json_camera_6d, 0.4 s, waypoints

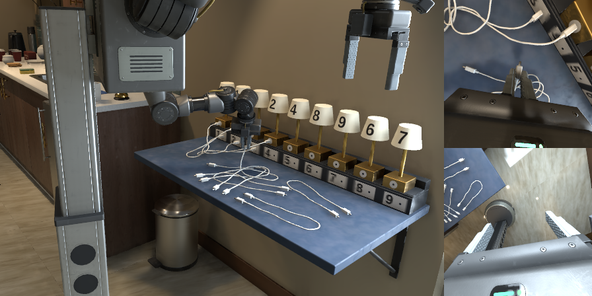R 277 -133 750, -3 94 33, 35 32 -88, 110. L 95 -11 1585, 2 76 65, 99 8 -14, 12. Base. Camera 604, 3 -94 -33
{"right": {"position": [0.277, -0.133, 0.750], "rotation": [0.935, -0.086, 0.343, 0.352, 0.321, -0.879], "gripper": 0.110}, "left": {"position": [0.095, -0.011, 1.585], "rotation": [0.157, -0.645, 0.748, 0.987, 0.084, -0.135], "gripper": 0.012}, "base": [0.000, 0.000, 0.000]}

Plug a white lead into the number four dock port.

{"right": {"position": [0.277, -0.133, 0.750], "rotation": [0.935, -0.086, 0.343, 0.352, 0.320, -0.879], "gripper": 0.110}, "left": {"position": [0.128, -0.024, 1.594], "rotation": [0.425, -0.636, 0.644, 0.891, 0.172, -0.419], "gripper": 0.000}, "base": [0.000, 0.000, 0.000]}
